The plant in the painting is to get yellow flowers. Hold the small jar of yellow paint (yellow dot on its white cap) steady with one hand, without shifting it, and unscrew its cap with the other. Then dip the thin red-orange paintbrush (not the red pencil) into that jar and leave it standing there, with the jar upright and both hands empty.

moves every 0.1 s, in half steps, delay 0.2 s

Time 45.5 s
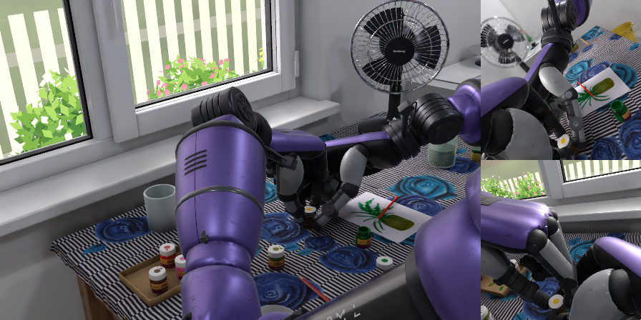C523 R527649505448568448429500571007t526558717i528603719m511579609r482575598l461574589e711594536 L524644502512598515436519426004t526433717i526382719m511424622r483429609l463430598e491618358

Lm500500495r500499495l500499496
Lm500499495r500499495l500499496
hold
Lm500498497r499498498l500499498
hold
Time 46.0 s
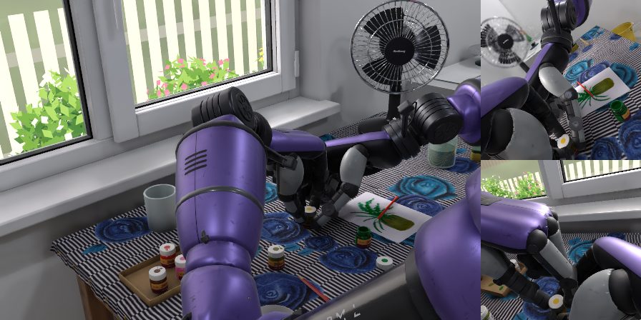C523 R527649505449568448429500571007t526558717i528603719m511579609r482575598l461574589e711594536 L524644502512598515436519426004t526433717i526382719m512423612r483428600l462428591e491618358

Lr499497499
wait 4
Rt501534487 Lt501492497i501508498m500500502r500501502l500500501
Lt500503500i500497500m500501504r500501503l500501503
Lt498505500i502495500m500501505r500501504l501501504
Lt491503500i508498500m500500504r500501504l501501503
Lt484497500i516502500m500500504r500501503l501501503
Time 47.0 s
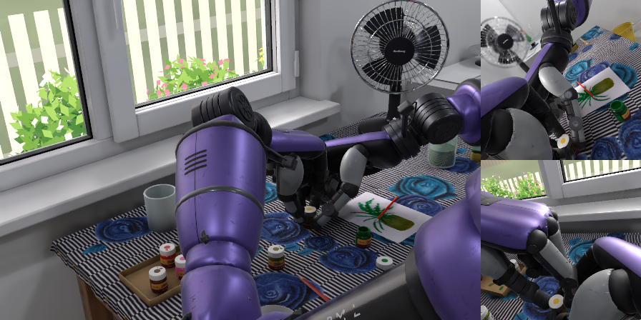C523 R527649505449568448429500571007t525558717i528603719m511579609r482575598l461574589e711594536 L524644502512598515436519426006t526433717i526380719m511422612r482426600l461427591e491618358

Lt481491500i518508500r500500503
Lt487490500i513509500m500500503l501500502
Lt497489499i503510499r500500502
Lt507487498i497514497m500500502l501500501
Lt511483497i494517496r500500502l501500501
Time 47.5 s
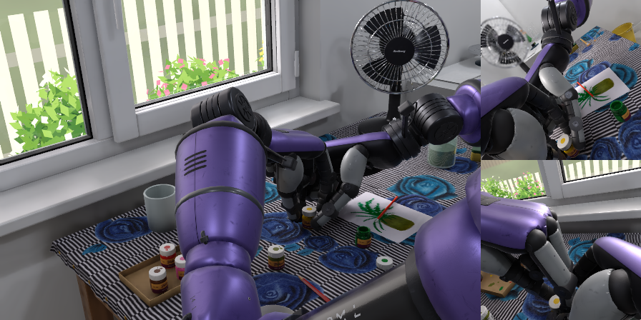C523 R527649505448568448430500571007t525558716i528603719m511579609r482575598l461574589e711595535 L524644502512598515436519425001t505430718i547383720m511422618r482427606l462429596e491618358

Lt512488499i495513497
Lt511490498i495511497m500500501l500500501
Lt512490498i495510497
Lt512491497i493510497m500501501r500501501
Lt514491496i492510496
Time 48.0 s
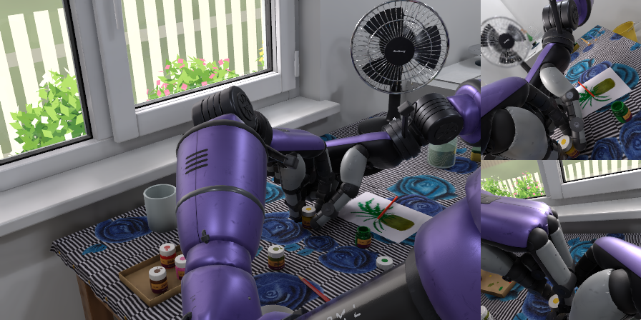C523 R527649505448569449430500571007t526558716i528603719m511579609r482575598l461574589e711595535 L524643503511598515436519425000t509426718i543387720m511422621r483427608l462429597e491618358

Lt516491496i492511496
Lt515489495i492512496l501500501
Lt514488495i494514496m500500501
Lt512487495i496514496
Lt505502500i497499500
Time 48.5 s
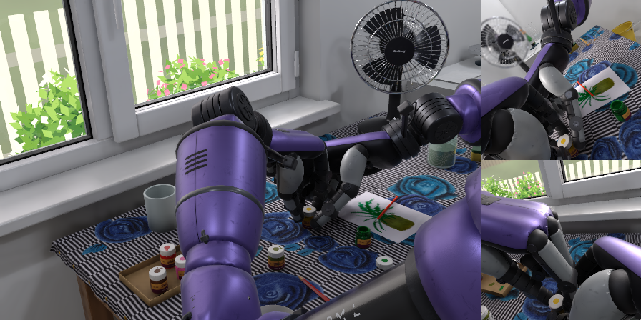C523 R527649505449568448429500571006t525558716i528603719m511579609r482575598l461574589e711594536 L524644503511598515436519426002t519430717i532382719m511423621r483428609l462429598e491618358

Rt505534489i506467487 Lt502505500i499497500
Lt499505500i500496500
Lt494503500i505498500
Lt486499500i512501500
Lt481493500i518506500
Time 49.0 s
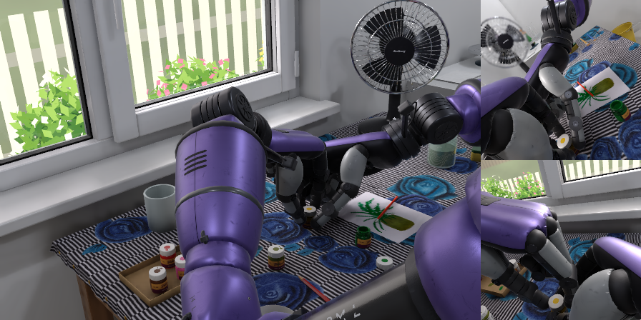C523 R527649505448568448429500571007t526558717i528603719m511579609r482575598l461574589e711594536 L524644502512598515436519426009t526436717i526379719m512423622r483428609l462429598e491618358

Lt483490500i516508500
Lt493490500i507509500
Lt504487499i499512498
Lt511484498i495516497
Lt513486499i494514497
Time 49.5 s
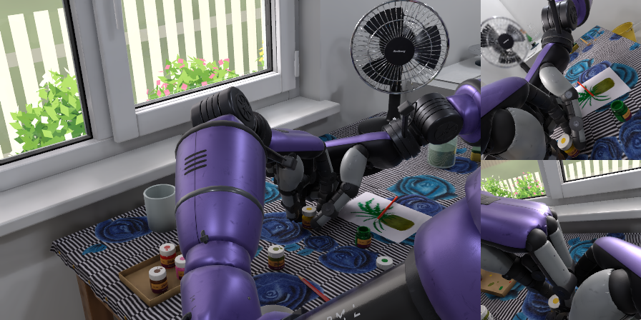C523 R527649505448568448430500571007t527558717i529603719m511579609r482575598l461574589e711594535 L524644503512598515436519425001t503430718i547384720m511422622r483428609l462429598e491618358

Li495511497
Lt511488498
Lt511488497i496509497
Lt512489497i495509497
Lt513490496i494510496
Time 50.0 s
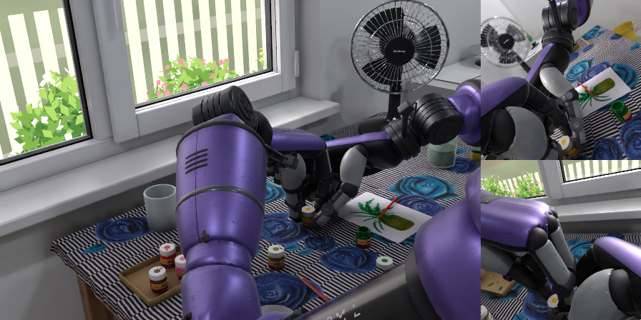C523 R527649505448569449430500571007t528558717i529602719m511579609r482575598l461574589e711595535 L524643503511598515436519425000t509428718i543388720m512421622r483428609l462429598e491618358

Lt513490496i494511496
Lt512490496i494511496
Lt512489496
Lt509488496i497513496
Lt507493498i499508498
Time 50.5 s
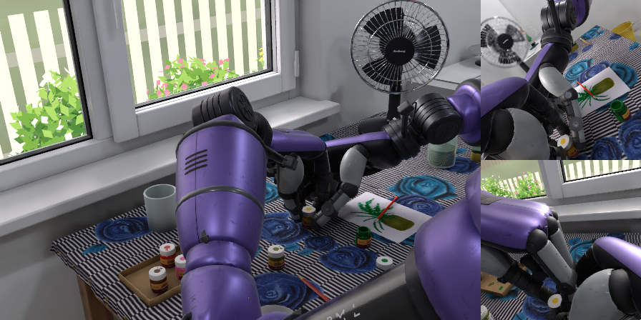C523 R527649505449568448429500571007t527558717i529602719m511579609r482575598l461574589e711594536 L524644502511598515436519426000t514429717i536384719m512423622r483428609l462429598e491618358

Lt504502500i500499500
Lt503506501i501494500
Lt505506501i500495500
Lt505505501i496496500
Lt507502500i494497500
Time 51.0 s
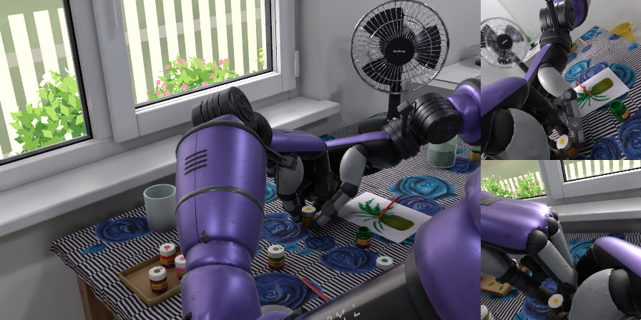C523 R527649505449568448429501571007t527558717i529603719m511579609r482575598l461574589e711594536 L524644502512598515436519426004t516433716i534381719m512423622r483428609l462429598e491618358

Lt507501500i493497500
Lt499501500i500501500
Lt501508501i499507501m500501505r500501503l500501502
Lt503511501i499509501m499501508r500502506l501503505
Lt504505500i498504500l501502505
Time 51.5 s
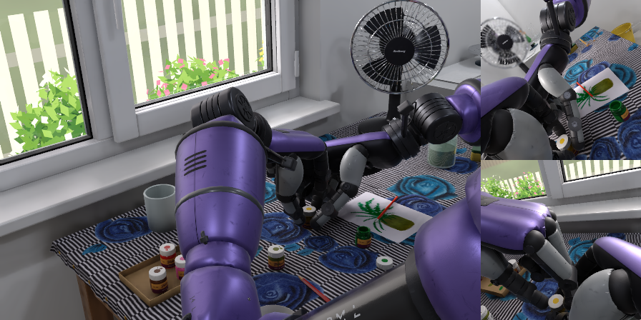C523 R527649505449568448429501571007t527558717i529603719m511579609r482575598l461574589e711594536 L524644502512598515436519426011t523438717i529379719m512423623r483428609l462429599e491618358

L499498497497500503500t502494500i499497499l501501503
L498496499493500506500t500494500r500500501
L502496501493500506500t500495500
L504496501493500506500t500496500
L502496501t500496500i499499500
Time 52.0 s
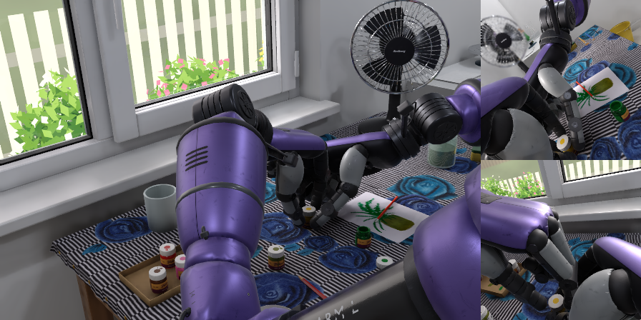C523 R527649505449568448429500571007t527558717i529603719m511579609r482575598l461574589e711594536 L524643502510599512435515425013t526440718i527379720m511423630r483430615l463432604e490616360

Rt503535488i505466486 Lt500496500
Lt499496500
Lt499496500
Lt500496500
Lt500500499i499500500
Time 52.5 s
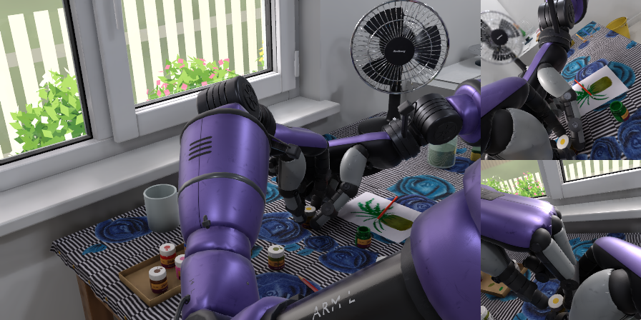C523 R527649505448568448429500571007t527558717i528603719m511579609r482575598l461574589e711594536 L524643502508599510435513425007t526435718i527379720m511423630r483430615l463432604e490615361

Lt501497498i500504499m500500498r500500499l501500499
Lt501494497i500508498m500501494r500500495l501499496
Lt501491497i501510498l501499495
Lm500500494r500500495l501499496
Lm500500494r500500495l501499496
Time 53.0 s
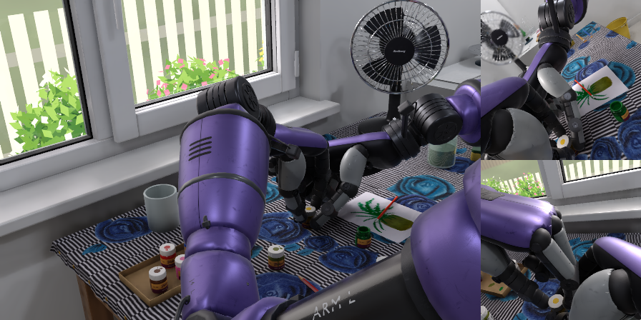C523 R527649505448568448429500571007t527558717i528603719m511579609r482575598l461574589e711594536 L524643502508599510435513425004t526433717i527380719m511424626r483430612l463431601e490615361

Lm500500495r500499495l501499496
Lm500500495r500499495l500499496
Lm500500495r499499495l500499496
Lm500500495r499499495l500499496
Lm500499495r499499496l500499496
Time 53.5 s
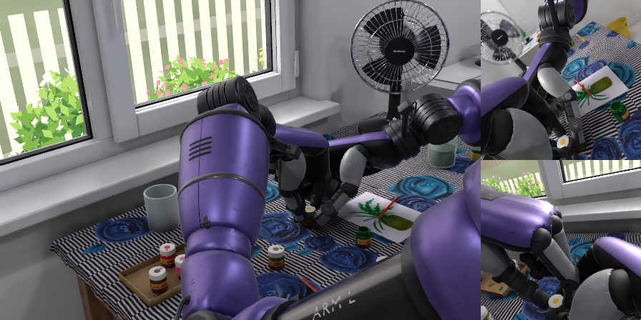C523 R527649505448568448429500571007t527558717i528603719m511579609r482575598l461574589e711594536 L524643502508599510435513425004t526433717i527381719m511424617r483429604l463429594e490615361

Lr500498497l500499497
Lm500498497r500498498l500499498
L501496498r499497498
L501492498
L500488500
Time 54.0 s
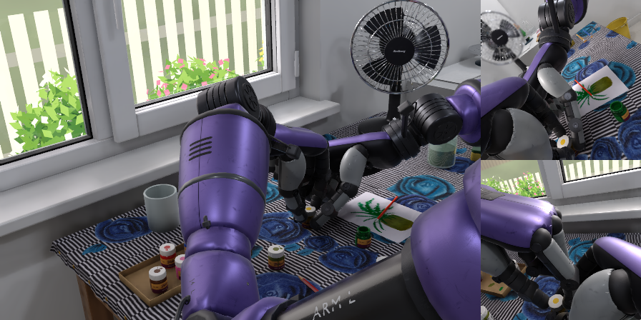C523 R527649505448568448429500571007t527558717i528603719m511579609r482575598l461574589e711594536 L524643502508599510435513425005t526433717i527381719m511422610r483427599l462427589e490615361

L502486501
L502486501
L501492498
hold
hold
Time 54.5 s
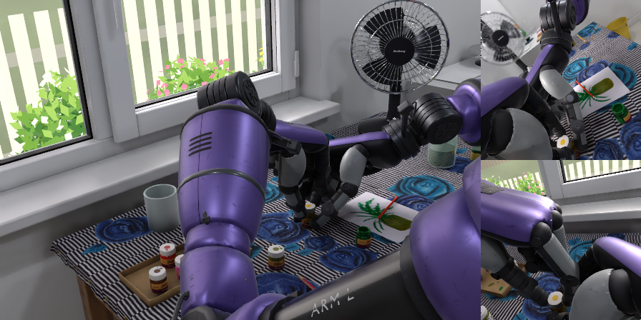C523 R527649505448568448429500571007t526558717i528603719m511579609r482575598l461574589e711594536 L524641503508599510435512425005t526433717i527381719m511421610r482426598l461427589e490614362

hold
hold
R501504496t504534488i506467487m500500501 L499486497
R503502497t502520493i503482493m500499503r500499503l501498503 L494476493
Rt501496499i500507499m500499508r500497511l503495507 L474472490503500497500
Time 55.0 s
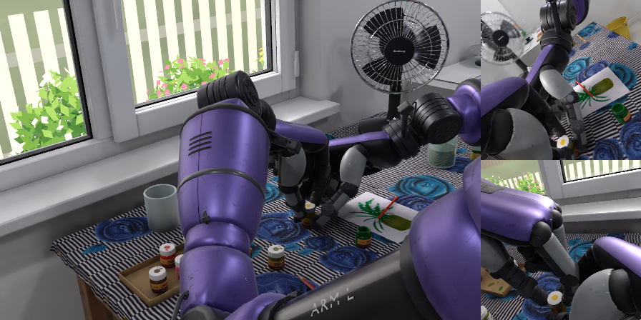C523 R527649505449568448429500571007t526558717i528603719m511579609r482575598l461574589e711594536 L524641502508599509435512425005t526433717i527381719m511421610r482426598l461427589e490614362

R501500496t500480501i498522501m499499517r500498511l501498509 L454482487505500493500
Rt500478501i498524501m499499510r500498506l500498507 L443496487
Rr500500504l500499503 L443508487496500500500
Rt500496500i500504500m500500504r500500504l501500503 L450520490488500510500
Ri500499500m500500504r500500504l501500503 L458530492481498516500
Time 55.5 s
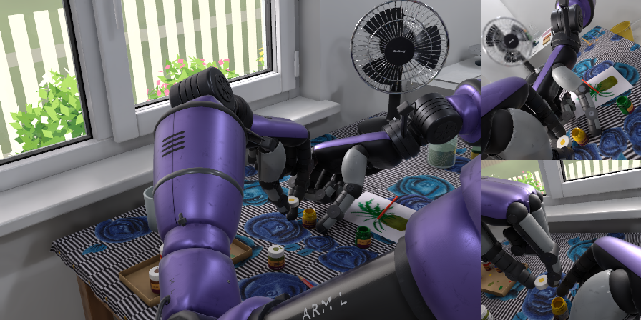C523 R527649505449569448429501571039t526537717i526627719m511576623r483572610l462569599e711594536 L512637500510599511435515425005t526433717i527381719m511421610r482426598l461427589e485612358

R501498498m500500504r500499503l501500503 L470534495484498515500
R503496499m500500503r500499502l500500503 L480532497489500511500
R507488503r500499502l501500502 L491526496495500507500
R514476509 L500522496
R518466513 L503518497
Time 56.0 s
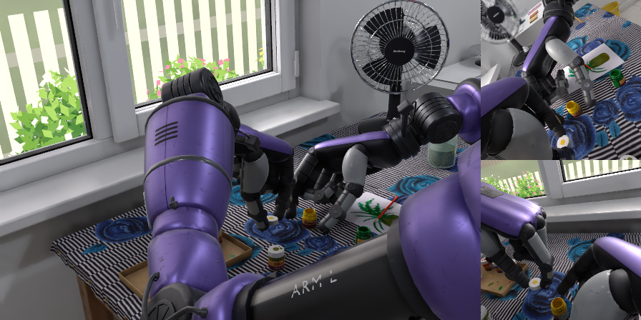C523 R527648506449569449430501571039t527537717i527627719m511576629r483571615l463569604e711594536 L503646498500600499435499424005t526433717i527381719m511421610r482426598l461427589e483607363

R520458516 L503512497
R523446519e506452524
R526434521e509444527 L501502498
R524432520e506448524
R520444516e503456520
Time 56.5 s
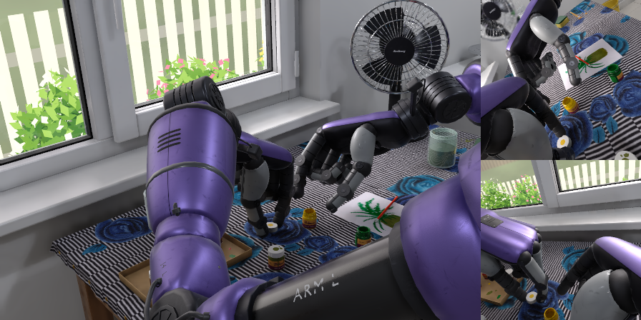C523 R533635512448569449430500572039t527537717i527627719m511576629r483571616l463569604e718584540 L504648498500600499435500424005t526433717i527381719m511421610r482426598l461427589e483608362

R513458511
R509472505
R504486500
R503494499
hold
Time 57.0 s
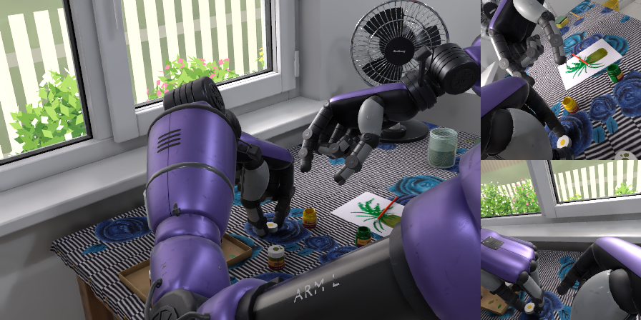C523 R536625515449569449430501571039t527537717i527627719m511576629r483571616l463569604e721578543 L504648498500600500435500424005t526433717i527381719m511421610r482426598l461427589e483608362

hold
hold
Rt499494502i499507502
Rt499478503i499524503
Rt500460501i500542500
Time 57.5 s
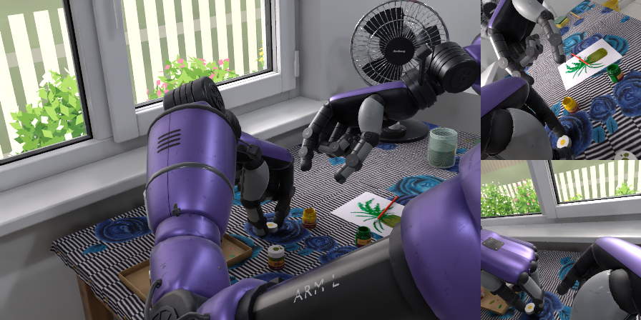C523 R536625515449569448429501571042t526535718i526630720m511576629r483571616l463569604e721577543 L504648498500600500435500424005t526433717i527381719m511421610r482426598l461427589e483608361

Rt501457497i501541496 Lt500492498i501509498r500499499
Rt501470496i501525496
Rt500485497i500511497
hold
hold
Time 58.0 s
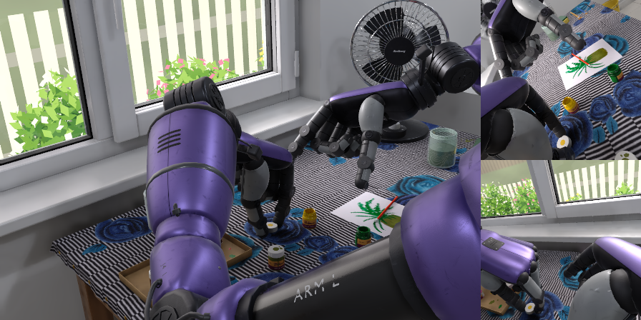C523 R536625515449569448429501571120t526483717i526681718m511576630r483571616l463569604e721577543 L504649498500600500435500424005t526433717i527381719m511421610r482425598l461427589e483608362

L501498498500500500500r501499499
Lr501499500l499500500
hold
hold
Ri500501500
R505498498504500500500t500508501i500492500 Lt500496499i500504499
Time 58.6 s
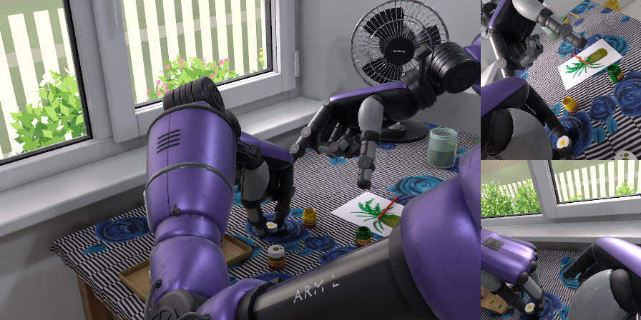C523 R536625515449569448429501571118t526482716i526676719m511576630r483571616l463569604e721577543 L504648498500600500435500424005t526433717i527381719m511421610r483424598l460427589e483608361

R511496500507500498500t500511501i500489500 Lt500501500i500499500r501500500l499500500
R517496500510498495500t500514501i500490500 Lt500502500i500498500
R522496500513498494500t500513500i500490499 Lt500503500i500497500
R524494499515498495500t500512500i500489500 Lt500504500i500497500r499500500l501500500
R528494500515498493500t500511500i500489500 L503496499t500515500i500491500m500501506r499503504l501500502
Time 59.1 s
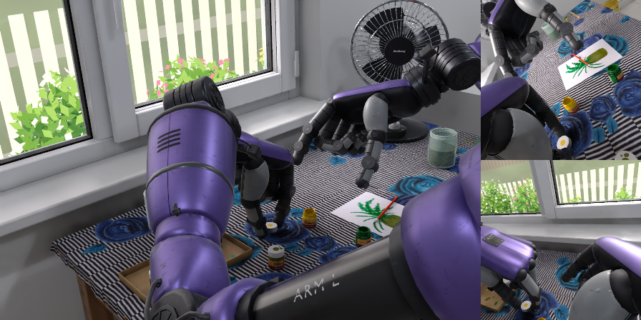C523 R539624516450573453429497571097t526496718i526663720m511576630r483571616l463569604e722576543 L504648498500600499435500424008t526435717i527379719m511421610r484424598l459427589e483608362

R528494500517498494500t500512500i500487500 L503484499t501526500i500486500m500501510r499505506l503503508
R528496500517498494500t500511500i500489500 L501466498t501519500i500492500m500501510r499503511l502502506
R529496498516496491500t500510500i500488500 L499442497i499500500m500500510r499501507l502502508
R528496500516496491500t500510500i500488500 L498426493t500501500i500505500m500501509r500501504l500499505
R526500499516496491500t500510500i500488497 L485424473503498497500i500506500m500501507r500500504l501500503
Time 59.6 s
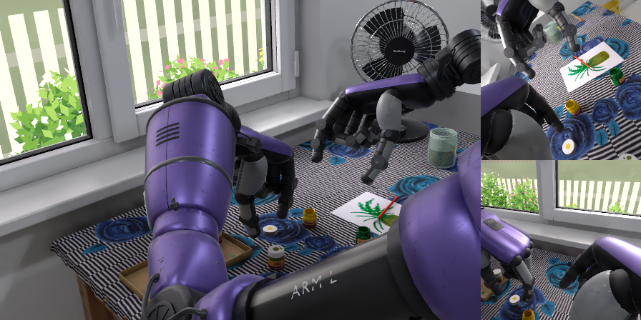C523 R547624518454582466429489570068t526516718i527643720m511576630r483571616l463569604e726573544 L504644498500600500435500424038t526459717i527366719m511423621r483429607l462430596e483607362

R529502498516496491500t500510500i500488488 L469432447508494495500i500506500m500500503r500500504l501500503
R528502500518498492500t500510499i502488481 L456448425512492490500i500505500m500500501r500500504
R526504499518498492500t500510493i502490484e493488506 L449460414514492486500m500500501r500500503l500501502
R526508499516498491500t500510487i502490492 L448466412512492485500r500500503l500501502
R526508499516496491500t501509484i501490498 L447468414509490486500
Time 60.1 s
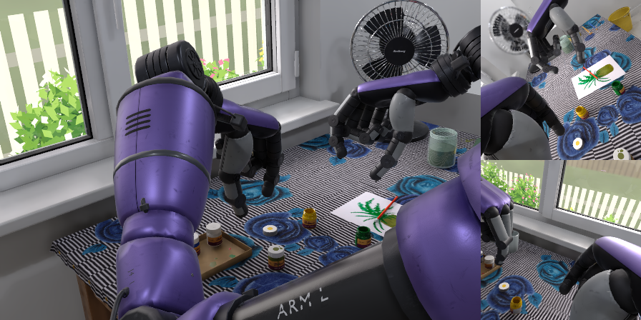C523 R556624520460590481427481566037t527534715i529619700m511576630r483571616l463569604e729570544 L495624483505599511440512421034t526460718i527375719m511424629r483429614l462430602e475607345

R528510500516498491500t501510485i501489499 L449468414509492486500l501501501
R530512501516498491500t502510491i501494499 L449468414509492486500
R528514500518498492500t502508497i501496500 L453472422509492488500
R528516500518498492500t501506499 L460476431506494490500
R528518500516498491500t500504500i500498500 L471484448501496492500
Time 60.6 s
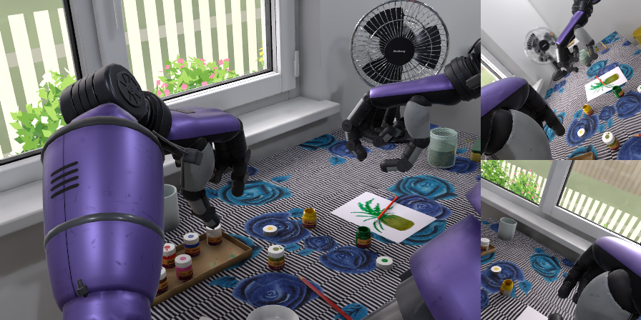C523 R563627521466594495425476562016t529549696i530608698m511576629r483571616l463569604e731569544 L483615463513596526449529419034t526460718i527375719m511424630r483429616l463432604e474611320

R528518500516498491500t500504500 L480490469498498495500
R528518500516498491500t500504500i500498499 L490498486
R526518499516498491500t501508498i501493497m500500497r500500497l500500498 L498500495
R522516500514498492500t500501499i500498499m500500501r500499500l500499500
R520512499511500494500t501506498i501493498m500500498r500500497l500500498 L501498498
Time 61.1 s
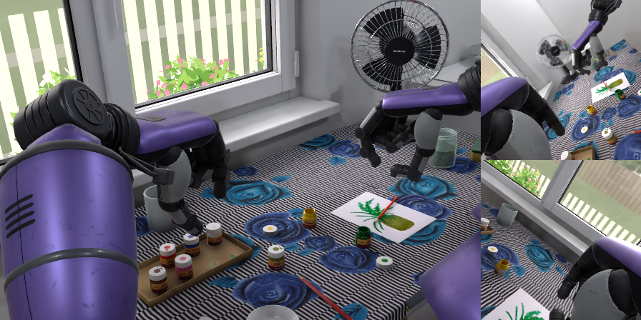C523 R571632523472595512422470556006t530558695i531604697m511576629r483571615l463569604e733571543 L477612454517594530453534419034t526460718i527375719m511424630r483429616l463432604e474611306

R515510499508500495500t499499501i499503501m500500502r500500501l500500501 L501500496500500500500
R510506497506498496500e488498504
Re487496506
R503500499
Ri500501501m499500500
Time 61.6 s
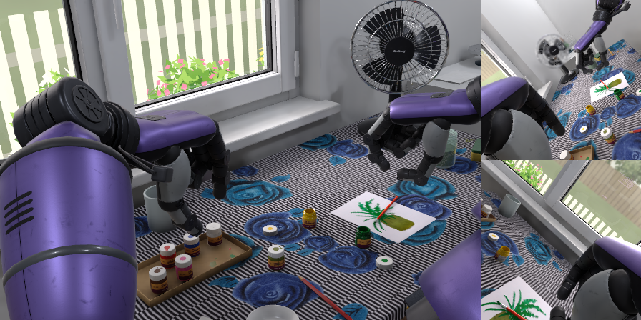C523 R575635524474595519421468553005t529559695i531604697m511576630r483570615l462568604e734571543 L477612453517594529453534419034t526460718i527375719m511424630r483429616l463432604e474611306

hold
R501500498
R498508499494502493500
R497520501489502485500
R495530502483500476500 L500498500
